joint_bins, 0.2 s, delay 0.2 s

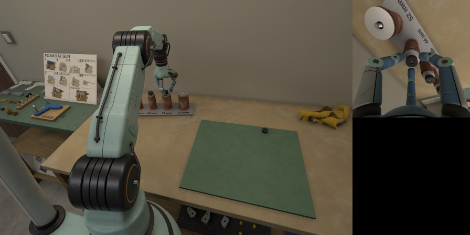R joints -11 51 55 -1 68 -111, 642 126 124, 0 0 -100, -54 84 0, 38, tips 0 -26 146, 24 13 147, -23 14 147. Torso joints 300. Base. Camera -204 -253 664, 73 29 -62, 30 -95 -9

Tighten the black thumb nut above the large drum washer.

127 128 128 126 128 49 69 128 128 128 128 128 128 128 128 128 128 128 128 128
